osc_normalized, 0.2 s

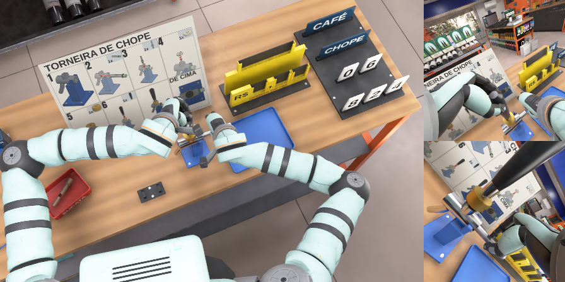R 515 -123 964, 16 -6 -99, 94 31 13, 3, tips 13 27 104, 13 48 105, 5 38 53. L 489 -51 1119, 9 -40 -91, -98 -22 0, 22, tips 13 -22 104, 18 -56 105, 3 -57 105. Base. Camera 18 -85 2197, 35 -2 -94, -5 -100 0

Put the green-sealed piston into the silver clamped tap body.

[-0.010, 0.030, 0.001, 0.000, 0.000, 0.000, 0.99, 0.000, 0.000, 0.000, 0.000, 0.000, 0.000, 0.000, 0.000, 0.000, 0.000, 0.000, 0.000, 0.000, 0.000, 0.000, 0.82, 0.000, 0.000, 0.000, 0.000, 0.000, 0.000, 0.000, 0.000, 0.000, 0.000, 0.000, 0.000]
